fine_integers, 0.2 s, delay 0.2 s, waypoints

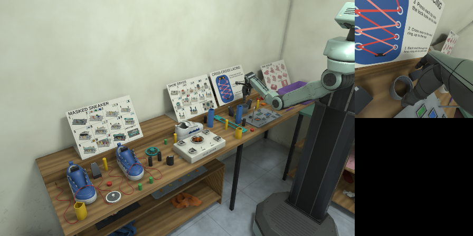R -163 -717 129, 0 0 -100, -80 -61 0, 73, tips 20 -6 149, 19 118 150, 8 53 89, -13 49 80. Base. Camera 1445 421 952, -54 -70 -47, -79 62 -1
-16328,-71736,12892,28119,-13948,-44,7274,1958,-643,14897,1936,11810,15016,807,5272,8921,-1334,4865,7988,0,0,0

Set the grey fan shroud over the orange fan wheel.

-16199,-71310,10268,28100,-13944,-55,7287,1963,-645,14899,1943,11849,15016,809,5272,8931,-1335,4858,7928,-6,0,1
